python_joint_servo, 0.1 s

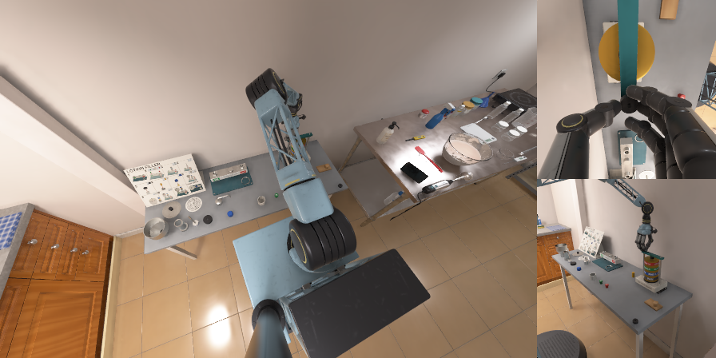R joints 2 72 -38 73 47 54 138, 793 -315 283, -5 2 -100, -99 14 5, 25, tips 0 -21 175, 30 8 174, 0 27 179, -30 8 174. Torso joints 845. Camera 4 178 1201, 48 -20 -85, -39 -92 0
arm.servo_j([0.042, 1.260, -0.664, 1.267, 0.815, 0.942, 2.410])
arm.gripper.move(0.025)
arm.move_thumb(0.000, -0.021, 0.175)
arm.move_index(0.030, 0.008, 0.174)
arm.move_middle(0.000, 0.027, 0.179)
arm.move_ring(-0.030, 0.008, 0.174)
torso.move(0.845)

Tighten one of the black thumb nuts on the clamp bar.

arm.servo_j([0.045, 1.265, -0.675, 1.263, 0.818, 0.947, 2.448])
arm.gripper.move(0.010)
arm.move_thumb(0.000, -0.006, 0.169)
arm.move_middle(0.000, 0.005, 0.172)
